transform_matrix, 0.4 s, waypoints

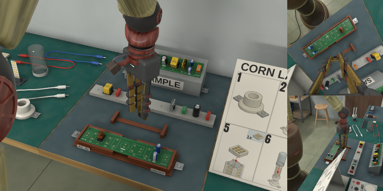R 587 165 963, 1 1 -100, 32 95 1, 29. Camera 54 -182 1520, 66 41 -63, 55 -84 2
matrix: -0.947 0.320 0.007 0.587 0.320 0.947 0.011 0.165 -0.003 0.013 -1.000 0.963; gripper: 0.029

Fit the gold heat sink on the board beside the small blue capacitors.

matrix: -0.408 0.913 0.007 0.545 0.913 0.408 0.001 0.125 -0.002 0.007 -1.000 0.959; gripper: 0.025
